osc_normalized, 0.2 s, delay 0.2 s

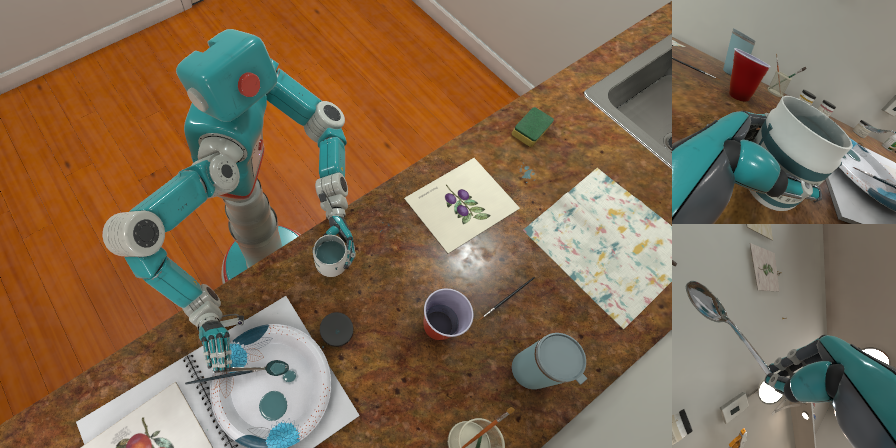R 168 -526 146, 42 -90 -10, 38 7 92, 0, tips 10 25 82, 14 34 83, 2 33 82, -9 32 81, -18 30 72. L 314 -257 82, -34 -93 -14, -94 34 1, 63, tips 8 7 81, 14 -70 82, 2 -68 83, -8 -70 81, -19 -69 67. Camera 391 -631 1028, -7 43 -90, 99 17 0

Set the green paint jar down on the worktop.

[0.029, 0.006, -0.039, 0.030, 0.179, -0.024, 1.00, 0.000, 0.000, 0.000, 0.000, 0.000, 0.000, 0.000, 0.000, 0.000, 0.000, 0.000, 0.000, 0.000, 0.000, 0.000, -0.006, -0.009, -0.084, -0.014, -0.005, -0.002, -0.59, 0.000, 0.000, 0.000, 0.000, 0.000, 0.000, 0.000, 0.000, 0.000, 0.000, 0.000, 0.000, 0.000, 0.000, 0.000]
